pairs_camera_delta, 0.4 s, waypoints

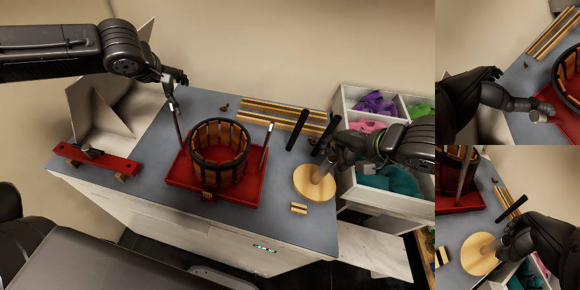R 279 36 480, 0 61 79, -23 -77 60, 40, tips 12 13 105, 20 66 105, 5 66 105, -8 34 56, -18 32 50. L -117 -125 532, 0 62 79, -38 73 -57, 81, tips 60 16 87, 18 -104 94, 4 -105 96, -11 -105 92, -24 -101 75. Base. Head 17 52. Camera 545, -1 -61 -79

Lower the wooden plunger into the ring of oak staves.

R: position x=-3 y=+1 z=+0 rotation rx=+0.5 ry=+0.3 rz=-0.3 grip=-1 thumb thumb_x=+0 thumb_y=+0 thumb_z=+0 index index_x=+0 index_y=+0 index_z=+0 middle middle_x=+0 middle_y=+0 middle_z=+0 ring ring_x=+0 ring_y=+0 ring_z=+0 little little_x=+0 little_y=+0 little_z=+0 | L: position x=-8 y=+6 z=+1 rotation rx=+0.8 ry=+2.9 rz=+3.2 thumb thumb_x=-65 thumb_y=+25 thumb_z=-10 index index_x=+0 index_y=+0 index_z=+0 middle middle_x=+0 middle_y=+0 middle_z=+0 ring ring_x=+0 ring_y=+0 ring_z=+0 little little_x=+0 little_y=+0 little_z=+0 | base forward=+0 left=+0 turn_left=+0.0 | head pan=-0.1 tilt=+0.0
